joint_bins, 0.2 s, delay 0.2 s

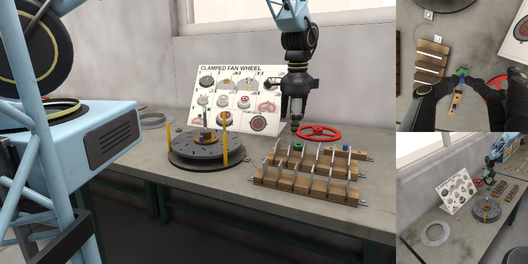R joints 36 47 2 95 -2 38 -36, 647 -414 100, 1 -1 -100, 100 5 1, 8, tips 0 -17 175, 30 106 172, 0 15 177, -30 101 174. Torso joints 609. Base. Camera -235 -378 400, 88 31 -35, 31 -95 -6

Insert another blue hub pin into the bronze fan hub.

109 118 121 143 136 124 161 0 128 128 128 128 128 128 128 128 128 128 127 128 128 128 128 128
